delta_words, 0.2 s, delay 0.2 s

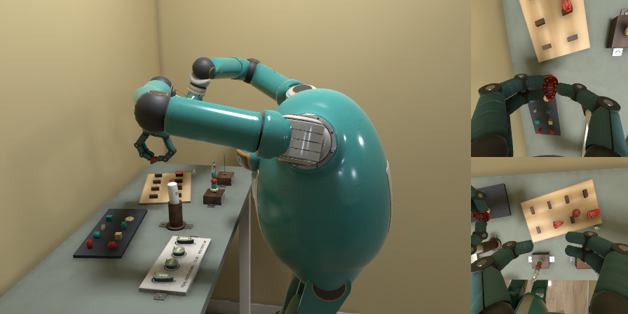R -183 365 1431, -34 94 2, 15 3 99, 45, tips 0 -32 130, 12 30 131, -12 30 131. L -257 410 1301, -16 97 18, 95 20 -24, 16, tips 0 19 129, 12 -15 131, -12 -14 131. Base. Camera 577, 0 30 95, 100 1 0

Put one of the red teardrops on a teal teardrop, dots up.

R right 0 tipaway 0 open 1t500500500i500500500m500500500 L right 33 up 27 near 73 tipaway 7 ccw 26 close 15t500496498i500504498m500502499
